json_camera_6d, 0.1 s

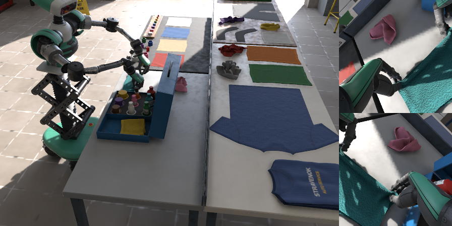R -230 -179 2259, -24 74 63, 97 15 20, 1, tips 17 36 125, 26 53 126, 5 50 125, -10 42 57, -22 41 51. L -204 -301 2431, -25 80 55, -92 -38 12, 3, tips 15 -33 125, 24 -51 126, 8 -52 125, -10 -43 57, -22 -41 52. Base. Camera 2002, 0 -81 -58
{"right": {"position": [-0.230, -0.179, 2.259], "rotation": [-0.051, -0.662, 0.748, 0.970, 0.146, 0.195], "gripper": 0.001, "thumb": [0.017, 0.036, 0.125], "index": [0.026, 0.053, 0.126], "middle": [0.005, 0.050, 0.125], "ring": [-0.010, 0.042, 0.057], "little": [-0.022, 0.041, 0.051]}, "left": {"position": [-0.204, -0.301, 2.431], "rotation": [-0.305, 0.471, -0.828, -0.918, -0.377, 0.123], "gripper": 0.003, "thumb": [0.015, -0.033, 0.125], "index": [0.024, -0.051, 0.126], "middle": [0.008, -0.052, 0.125], "ring": [-0.010, -0.043, 0.057], "little": [-0.022, -0.041, 0.052]}, "base": [0.000, 0.000, 0.000]}

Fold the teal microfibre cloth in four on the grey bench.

{"right": {"position": [-0.230, -0.179, 2.259], "rotation": [-0.051, -0.662, 0.748, 0.970, 0.146, 0.196], "gripper": 0.057, "thumb": [0.015, 0.007, 0.125], "index": [0.025, 0.089, 0.126], "middle": [0.007, 0.085, 0.126], "ring": [-0.010, 0.040, 0.063], "little": [-0.021, 0.040, 0.057]}, "left": {"position": [-0.204, -0.301, 2.431], "rotation": [-0.305, 0.471, -0.828, -0.918, -0.378, 0.123], "gripper": 0.055, "thumb": [0.015, -0.007, 0.124], "index": [0.024, -0.083, 0.126], "middle": [0.008, -0.085, 0.125], "ring": [-0.010, -0.041, 0.062], "little": [-0.022, -0.039, 0.057]}, "base": [0.000, 0.000, 0.000]}
